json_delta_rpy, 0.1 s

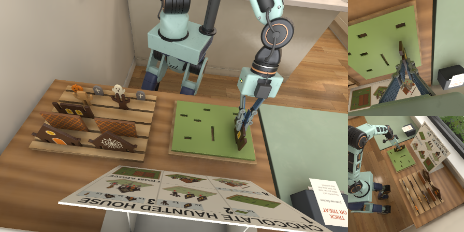R 376 430 70, 29 13 -95, -36 93 2, 7. Camera 772 340 545, -54 -21 -81, -45 89 7

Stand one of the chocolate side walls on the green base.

{"arm": {"position": {"x": -0.2, "y": 0.2, "z": -1.9}, "grip": 0.00}}
